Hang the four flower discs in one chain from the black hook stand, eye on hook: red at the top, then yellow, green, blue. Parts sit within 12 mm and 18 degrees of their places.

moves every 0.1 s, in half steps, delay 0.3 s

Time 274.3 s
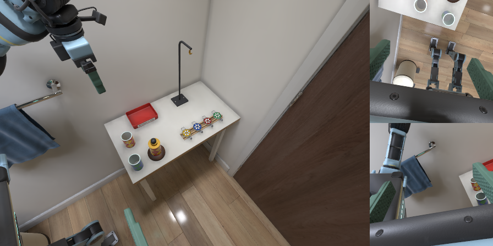C555 R463577254445512582582524552110e507644189 L434583348500600500562500421110e366564347

hold
B500499502
B501495508
B503489517
B504484525
B505480533
B506476540
B508472546
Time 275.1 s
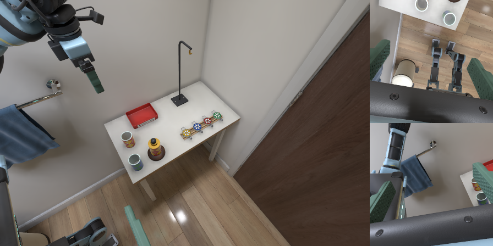C555 R464577255442512580580524555110e512644192 L431583348500600500565500424110e363564344

B509469550
B510466554
B510465557
B510464559
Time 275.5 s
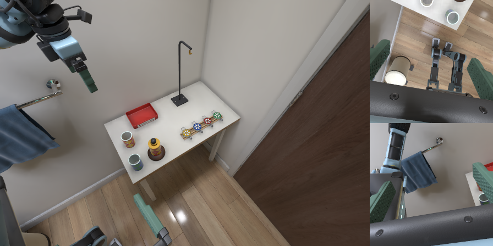C555 R469577260432512572573524564110e525644204 L424583347500600500574500432110e357564334

B510464559
B510464559
B510466557
B509468553
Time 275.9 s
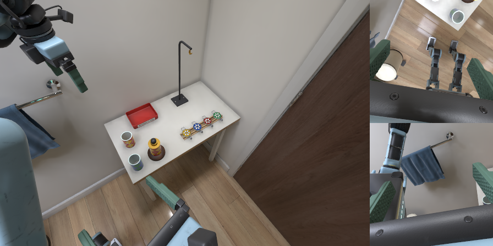C555 R474577266420512559560524576110e539644221 L416583344500600500584500446110e351564320

B508470548
B508473544
B507477538
B505482530
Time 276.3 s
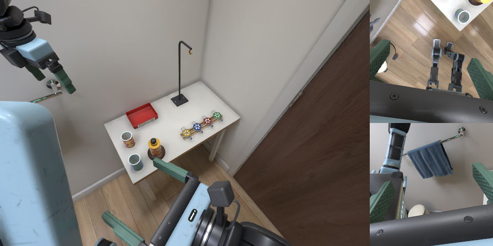C555 R478577273412512545547524585110e549644239 L407583341500600499592500461110e348564306

B503487522
B502491514
B501496507
B502498507
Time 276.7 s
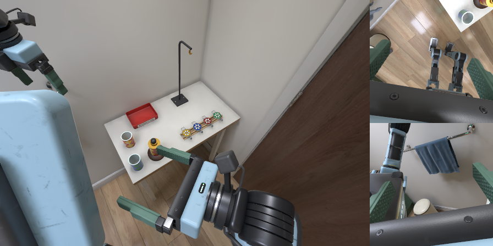C555 R480577279407512536537524589110e554644251 L402583338500600499596500471110e347564298

B505497517
B510493531
B515490544
B519488554
